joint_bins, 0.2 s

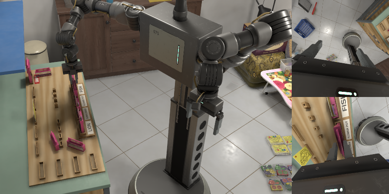R joints 74 85 -106 112 -60 -13 53, 305 -541 180, 0 -1 -100, -88 48 0, 20. L joints -14 138 21 114 -67 42 138, 409 433 572, 0 0 -100, 0 -100 0, 110. Torso joints 924. Base. Camera 1228 952 1439, -56 -55 -62, -71 70 2

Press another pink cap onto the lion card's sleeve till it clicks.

133 131 133 134 118 129 132 46 128 128 127 128 128 128 127 255 128 128 128 128
